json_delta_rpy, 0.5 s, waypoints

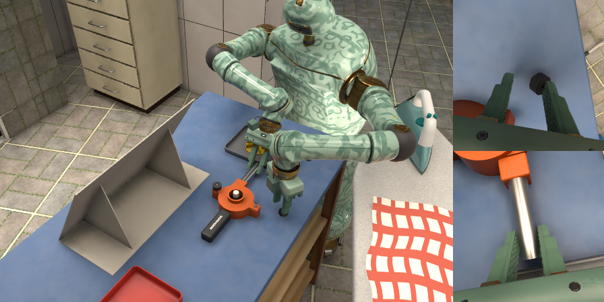R 561 177 839, 53 18 -83, 33 -94 0, 24. L 605 340 851, 0 0 -100, 22 98 0, 36. Base. Camera 1200 868 1722, -46 -60 -66, -79 61 0

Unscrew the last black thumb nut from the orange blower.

{"right": {"position": {"x": 0.1, "y": -0.2, "z": 0.2}, "rotation": {"roll": 0.1, "pitch": 0.0, "yaw": -0.4}, "grip": 0.00}, "left": {"position": {"x": -1.8, "y": -9.6, "z": -0.5}, "rotation": {"roll": -0.1, "pitch": 0.0, "yaw": 0.3}}, "base": {"forward": 0.0, "left": 0.1, "turn_left": 0.0}}
